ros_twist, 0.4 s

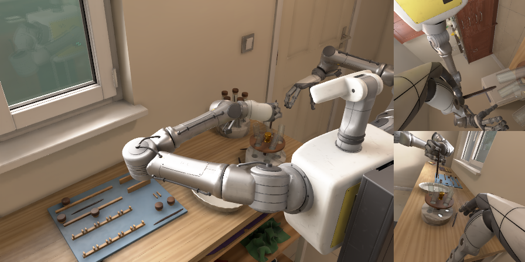R 559 -367 1025, -24 28 -93, 35 92 18, 104, tips 9 -10 133, 25 112 135, 6 113 135, -11 113 131. L 463 -111 1125, 40 -89 -24, 90 43 -10, 0, tips 18 -41 122, 20 -58 124, 7 -48 70, -11 -45 62. Base. Camera -424 741 1799, 73 -42 -54, -51 -86 -1

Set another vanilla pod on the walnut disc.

right_twist: {linear: {x: 0.000, y: 0.000, z: 0.000}, angular: {x: 0.00, y: 0.00, z: 0.00}}
right_gripper: {position: 0.104}
right_thumb: {thumb_x: 0.000, thumb_y: 0.000, thumb_z: 0.000}
right_index: {index_x: 0.000, index_y: 0.000, index_z: 0.000}
right_middle: {middle_x: 0.000, middle_y: 0.000, middle_z: 0.000}
right_ring: {ring_x: 0.000, ring_y: 0.000, ring_z: 0.000}
left_twist: {linear: {x: 0.002, y: 0.001, z: -0.041}, angular: {x: -0.16, y: 0.04, z: 0.00}}
left_gripper: {position: 0.000}
left_thumb: {thumb_x: 0.000, thumb_y: 0.000, thumb_z: 0.000}
left_index: {index_x: 0.000, index_y: 0.000, index_z: 0.000}
left_middle: {middle_x: 0.000, middle_y: 0.000, middle_z: 0.000}
left_ring: {ring_x: 0.000, ring_y: 0.000, ring_z: 0.000}
cmd_vel: {linear: {x: 0.000, y: 0.000}, angular: {z: 0.000}}
